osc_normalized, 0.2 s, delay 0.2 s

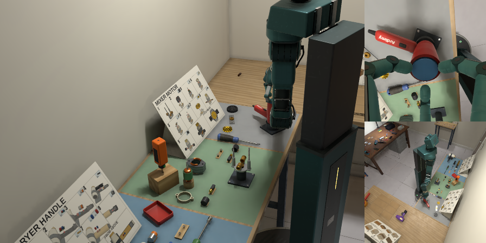R 302 -256 162, 0 0 -100, -93 36 0, 47, tips 0 -32 136, 28 16 137, -27 16 136. Base. Camera -738 1195 1134, 65 -55 -52, -68 -73 -8

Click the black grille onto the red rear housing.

[0.000, 0.000, 0.025, 0.000, 0.000, 0.000, 0.27, 0.000, 0.000, 0.000, 0.000, 0.000, 0.000, 0.000, 0.000, 0.000, 0.000, 0.000, 0.000]
